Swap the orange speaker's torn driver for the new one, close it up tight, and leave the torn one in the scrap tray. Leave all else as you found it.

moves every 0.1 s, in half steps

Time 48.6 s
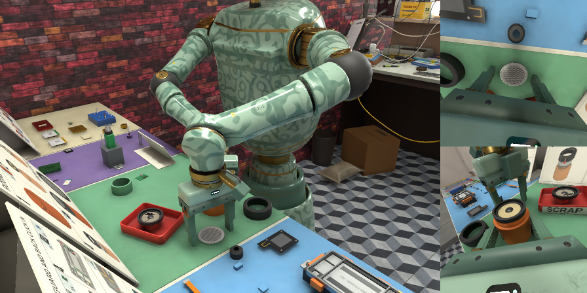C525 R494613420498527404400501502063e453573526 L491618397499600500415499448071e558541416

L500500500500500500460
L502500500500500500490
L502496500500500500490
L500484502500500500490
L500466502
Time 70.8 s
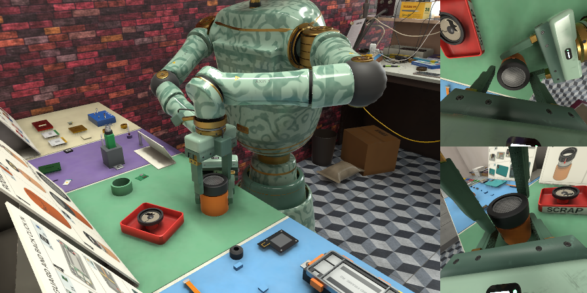C525 R494613420498527404400501502063e453573526 L492602422499600499562501578075e565545416

L502500500500394500500
L502500500500392500500
L500498502500392502500
L500498500500394502500
L500498500502394500500
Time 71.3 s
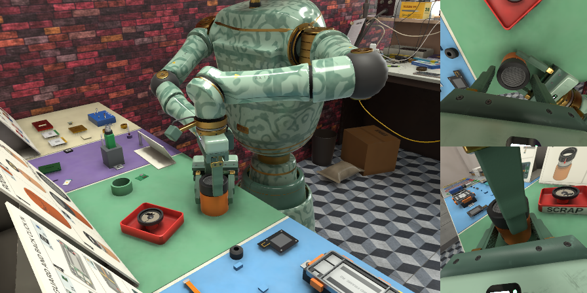C525 R494613420498527404400501502063e453573526 L493603422499600499467500594075e565541416

L500498500502394500500
L500500502500394500500
L500500500500394500500e500478500
L500498500500394502500
L500498500500400502500
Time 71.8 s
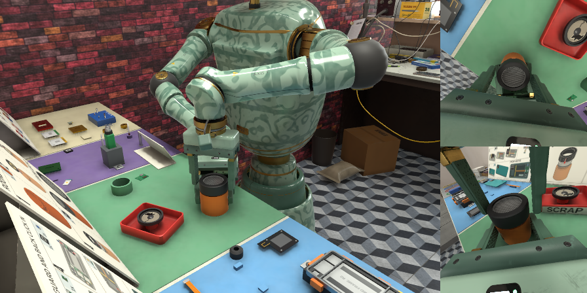C525 R494613420498527404400501502063e453574526 L492603422499600500405499532075e564536416

L502498502500438500500
L502498502500478500500
hold
hold
L500500500500500500460
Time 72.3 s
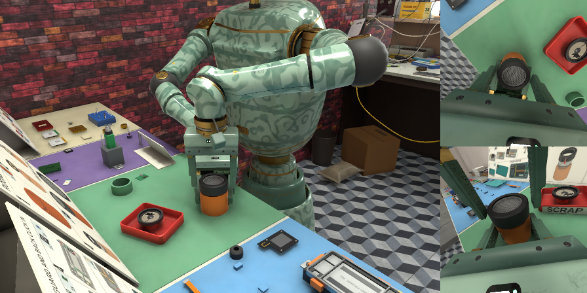C525 R494613420498527404400501502063e453574526 L493602422499600500400499505070e564535416

L500500500500500500460
L500500500500500500460
L500500500500502500490
L500500500500508500490
L500500500500544500490
L500500500500584500500
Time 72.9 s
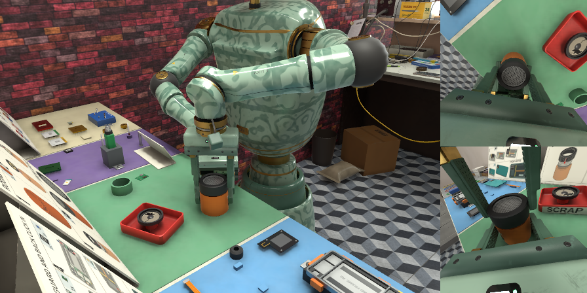C525 R494613420498527404400501502063e453574526 L492602422499600500401499511063e564536416

L500500500500602498500
L500500500500606498500
L500500500500606500500
L500500500498606500500
L500500502498606500500
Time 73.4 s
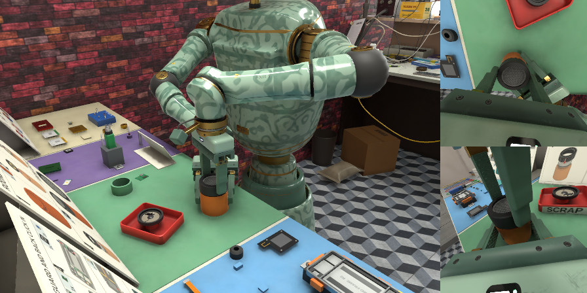C525 R494613420498527404400501502063e453574526 L493602422499600500452499588063e565541416

L500500502498606498500
L500500502498606500500
L500500502500606500500
L500500502500606500500e498508502
L500500502498606500500
